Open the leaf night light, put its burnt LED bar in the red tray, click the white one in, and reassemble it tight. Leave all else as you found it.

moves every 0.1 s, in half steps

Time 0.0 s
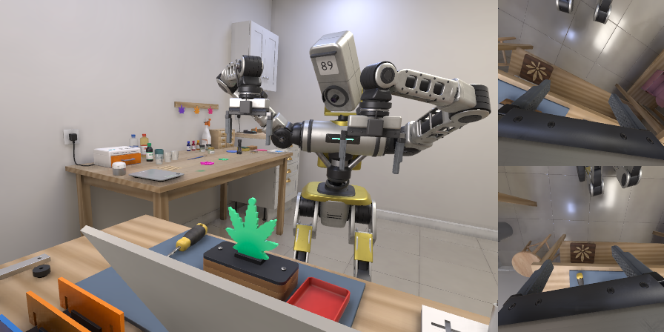C511 R499522464500600500596500472110e480469533 L572532419500600500596500472110e640489439

hold
R500494500 L500494500
R500480500e500482500 L500480500e500482500
R500464500e500464500 L500464500e500464500
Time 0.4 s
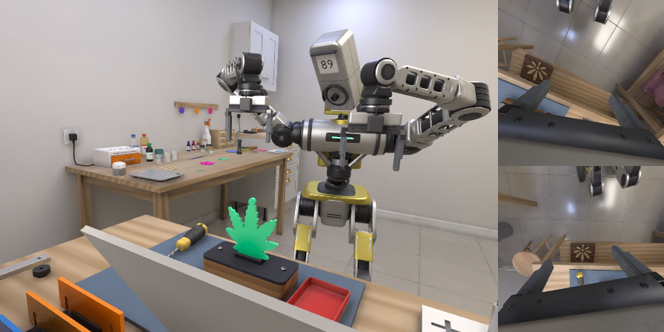C511 R499518464500600500596500472110e480466533 L572528419500600500596500473110e640485439

R500454500e500454500 L500452500e500454500
R500452500e500454500 L500452500e499454501
R500456500e500456500 L500458500e500456500
R500470500e497462500 L500470500e501464499
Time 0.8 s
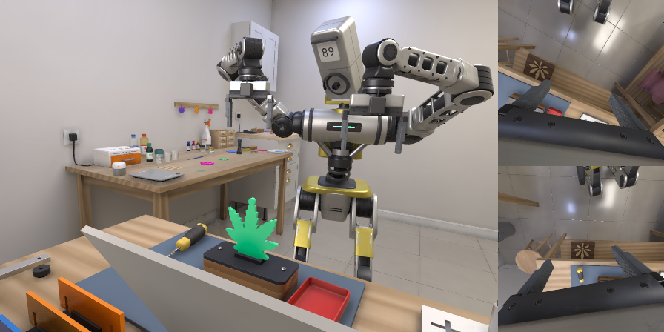C511 R499510464500600500596500472110e480458533 L572519419500600500596500472110e640478439

R500488500
hold
hold
hold
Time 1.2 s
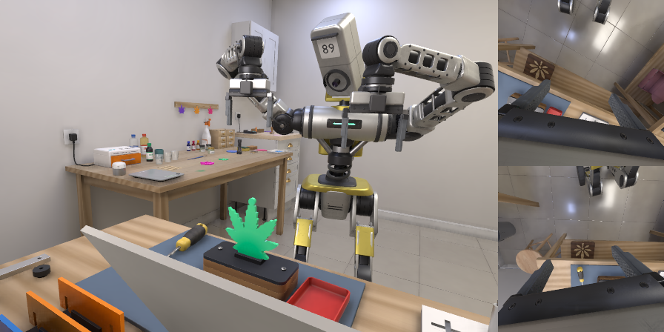C511 R499509464500600500596500472110e480456533 L572519419500600500596500473110e640476439

hold
B501500499
B507500496
B517500491
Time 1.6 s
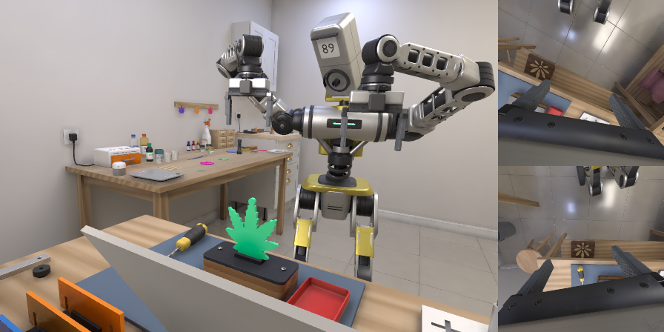C511 R498509463500600500596500472110e480456533 L571518418500600500596500472110e640476437

B529500484
L500502497 B540499478
B549499473
B557498469
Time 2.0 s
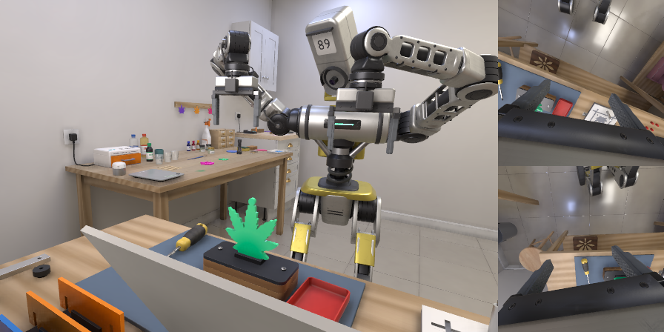C511 R488509452500600500594500465110e475456525 L557518403500600500594500465110e629476420

L499500499 B563498465
R497500500 B566498463
R499500501 L497500500 B567498463
B566498463
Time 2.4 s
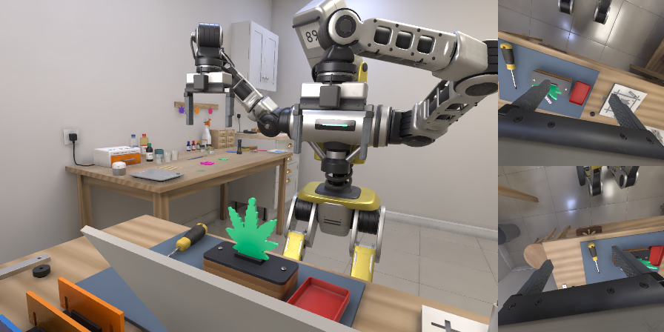C511 R470509437500600500589500455110e466456511 L534518380500600500589500455110e608476390

B564498465
B559498467
B552498471
L501500501 B543499475
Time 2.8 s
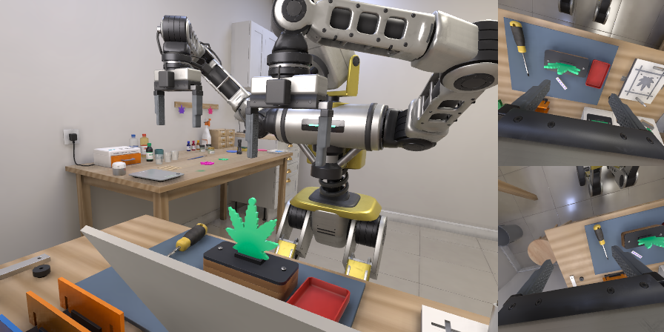C511 R454509426500600500585500447110e456456499 L512519363500600500585500447110e585476365

B533499481
B523500487
B511500494
R501500499
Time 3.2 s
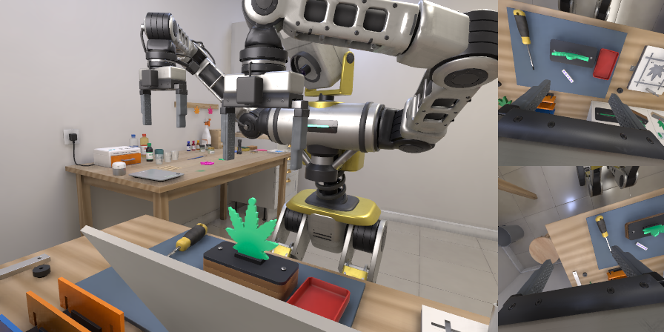C511 R448509423500600500583500444110e451456495 L504519358500600500583500444110e575476355

R503498500
hold
hold
hold
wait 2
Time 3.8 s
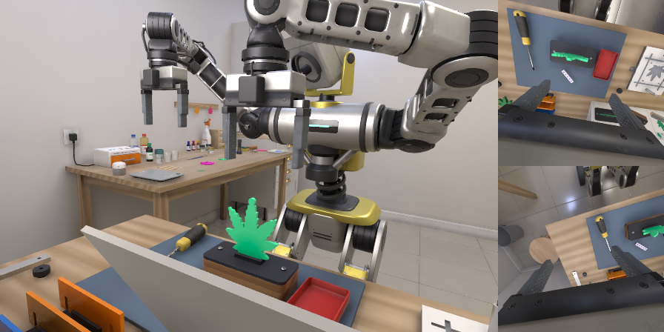C511 R448509423500600500583500444110e452456495 L504519358500600500583500444110e575476356

L500500503501498501500
L497502509504496501500
L495502517509494503500
L489502526510490504500e499498501
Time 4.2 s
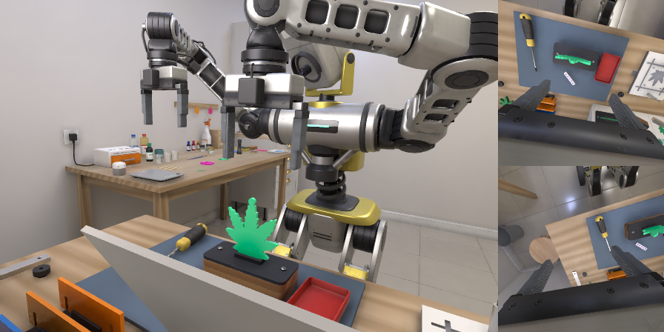C511 R448509423500600500583500444110e452456495 L503519362498600505586504449110e575476356

L489502534514486505500e501494501
L486502543520482505500e504496501
L485500550524478507500e503500500
L484498557528474505500e503500500
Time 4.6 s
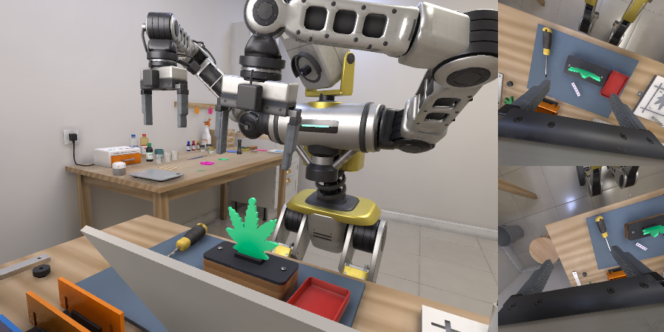C511 R448509423500600500583500444110e452456495 L500519370492598518591514462110e575476356

L484494565533470504500e504500499
L483490572537466502500e504498499
L481484577542462499500e504500499
L480476581548458494500e503498500
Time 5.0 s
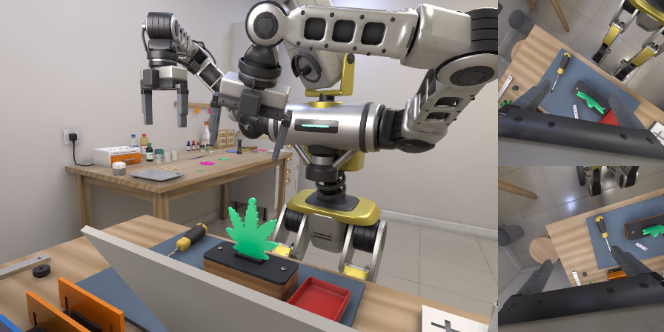C511 R448509423500600500583500444110e452456495 L496516386484589542597521492110e576475356

L481470585552456489500e504500499
L481462585555452484500e504500499
L481454582562448476500e506500497
L477446578566446469500e504500499
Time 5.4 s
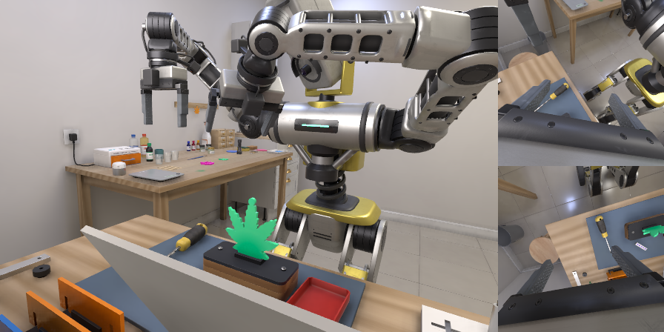C511 R448509423500600500583500444110e452456495 L491506406473565571592496538110e577475356

L476440571570446462500e507500498
L475436563574444455500e507500498
L472432551577444447500e508500497
L469432540583446438500e506502497
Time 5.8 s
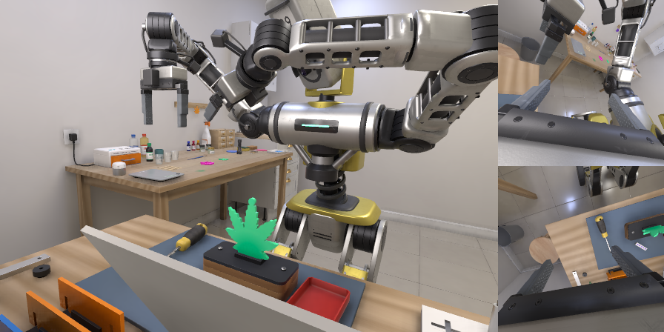C511 R448509423500600500583500444110e452456495 L486494416461537585565446553110e578474356

L465436527587448431500e507500498
L461442512589450425500e507500498
L459452499591452421500
L457466486594454415500
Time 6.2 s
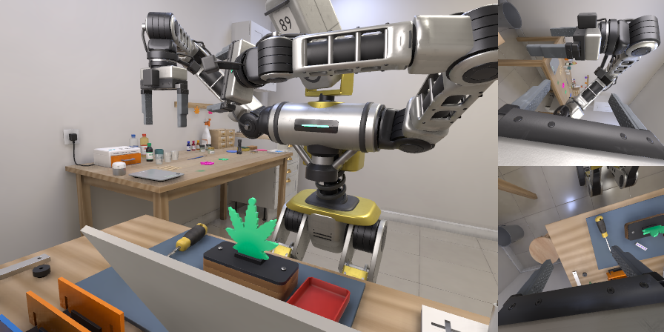C511 R448509423500600500583500444110e452456495 L478483418442508581505401513110e579474355

L454482472595454414500
L440498441585444424500e509488503
L428516408570432434500e507480507
L433526391559428440500e506480508
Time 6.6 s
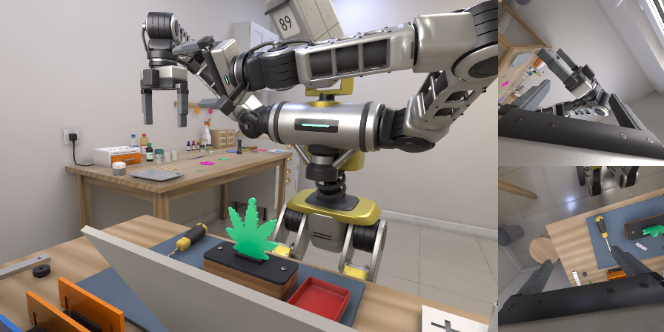C511 R448509423500600500583500444110e452456495 L463484401411508546464427442110e581471356

L450522390556430445500
L469516394553432451500
L486520403553434454500
L504530412553436454500
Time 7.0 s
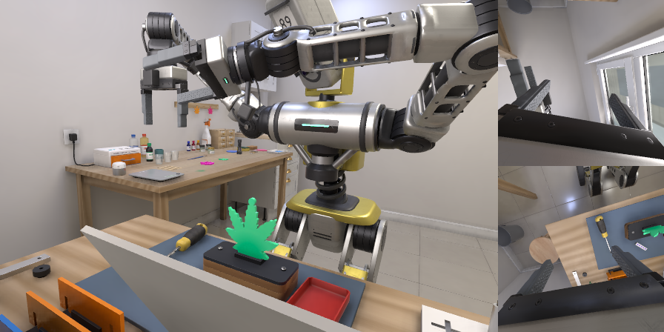C511 R448509423500600500583500444110e452456495 L459489382404527512479464409110e581469357

L520536425552440455500
L534540439550442457500
L545544454549444455500
L556544468546446455500e500488508
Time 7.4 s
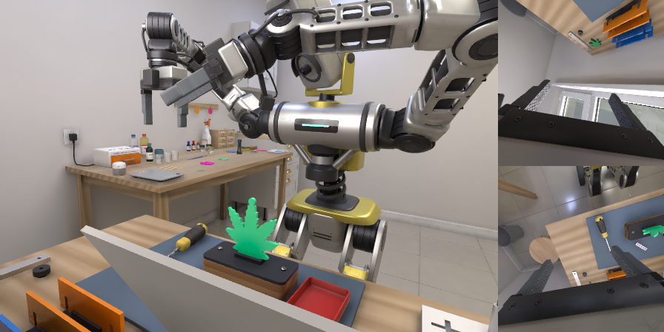C511 R448509423500600500583500444110e452456495 L467497370418556489515503401110e583466359

L563542481542450457500e500492506
L571538490538454458500e502490507
L574532502533458457500e500488508
L575524509532460459500e499490507
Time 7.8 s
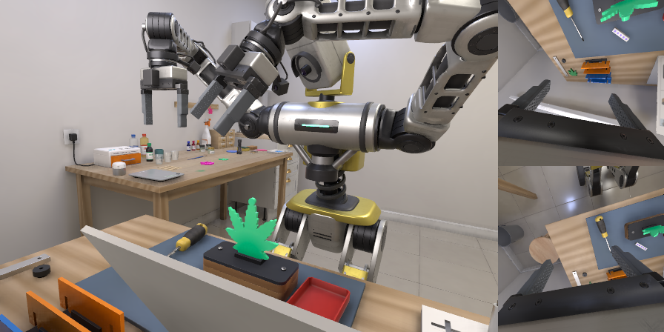C511 R448509423500600500583500444110e452456495 L485505370448584486554519418110e583463361

L574518516528464460500e499490507
L574512519523468461500e502492507
L570508520521472464500
L565502522518476467500
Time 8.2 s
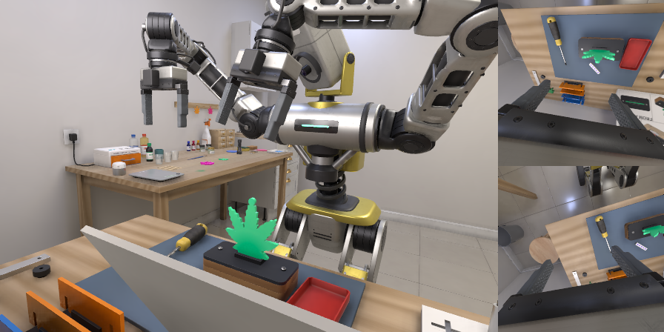C511 R448509423500600500583500444110e452456495 L500507374474596492574515435110e584462362

L560498522515480470500
L553496520512482473500
L547494518510484476500e499498501
L541494515507488479500
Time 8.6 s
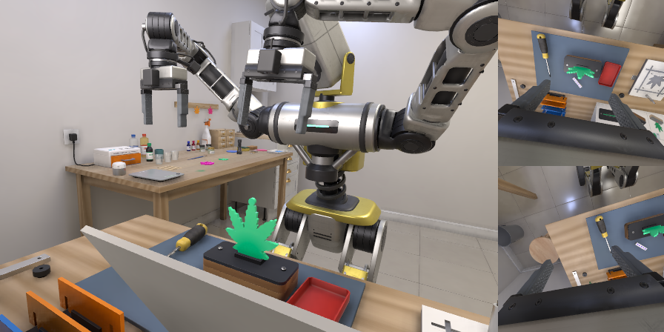C511 R448509423500600500583500444110e452456495 L509506378490599497583506444110e584461363

L536494512505490483500
L527494510505492486500
L518496507504496490500
L510498504503498494500
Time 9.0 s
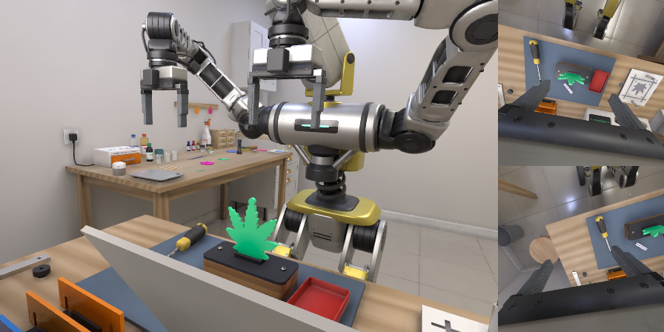C511 R448509423500600500583500444110e452456495 L514505380499600500586501448110e584460363

hold
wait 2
L500500500
R500504503
R502508507500498497500
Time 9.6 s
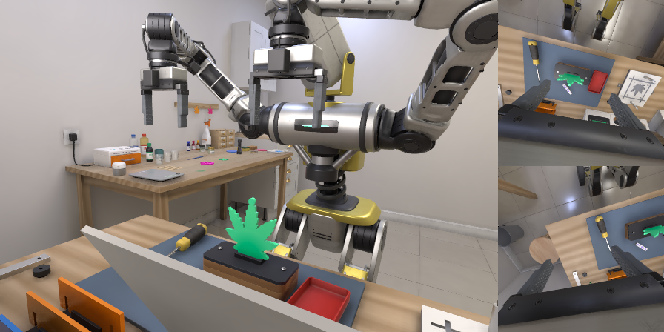C511 R449509423500600500583500444110e452456495 L515505380500600500586500448110e584460363

R503512511501494496500e499502510
R503516514500492494500e502500513
R502520510496492496500e502504518
R499520501489490497500e500508523
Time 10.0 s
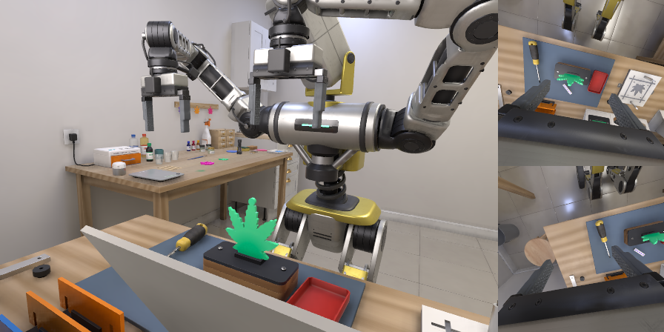C511 R449513425504600498586496449110e451457498 L515505380500600500586500448110e584460363

R496514487483488500500e502506521
R493506476477486503500e500506520
R488502466472486506500e500508520
R485496461468486508500e502508521
